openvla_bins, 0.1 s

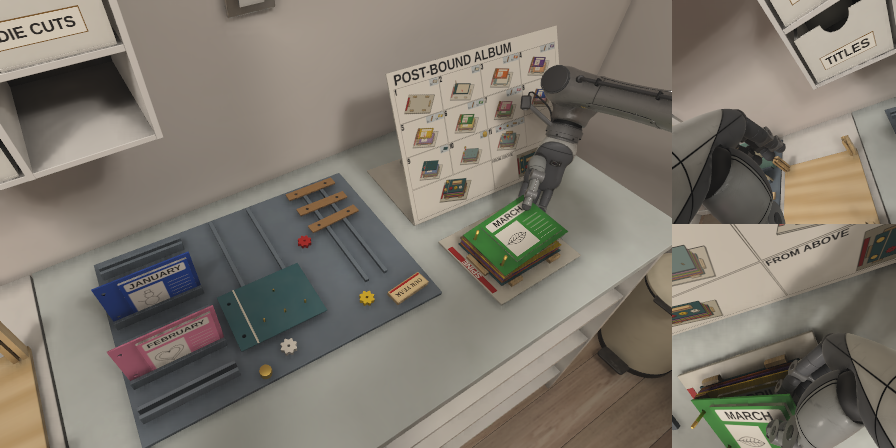R 364 -31 881, -45 79 -41, 11 50 86, 8, tips 16 38 133, 25 64 135, 7 59 133, -12 62 130. L -395 113 312, 0 68 74, 81 44 -40, 104, tips 9 10 133, 25 -112 135, 7 -113 135, -11 -113 131. Base. Camera 1473, 0 -67 -74

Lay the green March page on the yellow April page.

128 128 128 128 128 128 41 128 128 128 128 128 128 128 129 128 128 128 128 128 128 128 128 128 128 255 128 128 128 128 128 128 128 128 128 128 128 128 128 128 128
